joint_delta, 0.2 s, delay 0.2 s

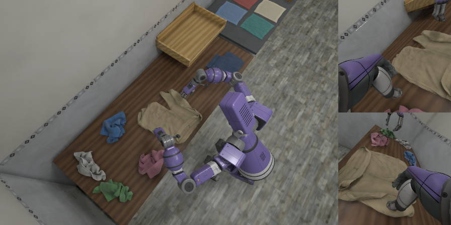R joints 119 40 -70 88 100 -73 -23, 574 -86 152, 0 0 -100, 34 94 0, 42, tips 15 18 124, 21 75 125, 4 75 125, -12 76 122. L joints 118 75 -59 106 89 -79 11, 522 323 212, 0 0 -100, -94 35 0, 42, tips 15 -18 125, 21 -76 125, 4 -75 125, -13 -76 121. Torso joints 314. Base. Camera 235 647 1583, 24 -33 -91, -79 -61 2

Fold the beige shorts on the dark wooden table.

R458475491479478531467501t500500500i500500500m500500500r500500500 L500500500500500500500499t500501499i500499500r500500500 B500500500
